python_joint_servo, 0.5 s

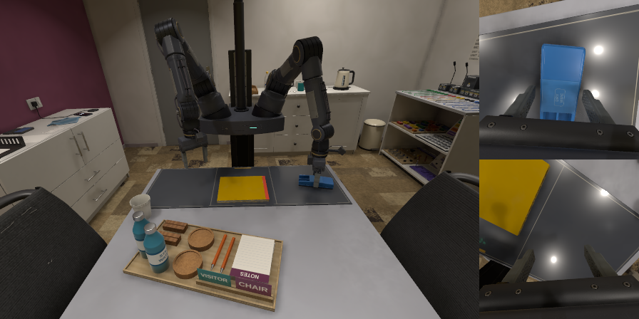R joints -3 45 -6 107 -31 32 -10, 450 -202 132, 0 0 -100, 58 -82 0, 80. L joints -1 61 -32 97 23 21 39, 453 322 30, 1 0 -100, 97 -26 1, 76. Torso joints 589. Base. Camera 1301 -1 581, -89 -1 -46, 0 100 -3
right.servo_j([-0.052, 0.779, -0.107, 1.859, -0.535, 0.564, -0.173])
right.gripper.move(0.080)
left.servo_j([-0.009, 1.067, -0.556, 1.699, 0.402, 0.370, 0.683])
left.gripper.move(0.076)
torso.move(0.589)
base.move(0.000, 0.000, 0.000)

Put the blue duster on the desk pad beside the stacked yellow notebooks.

left.servo_j([-0.015, 1.057, -0.560, 1.704, 0.400, 0.375, 0.684])
left.gripper.move(0.044)
base.move(0.000, 0.000, -0.001)
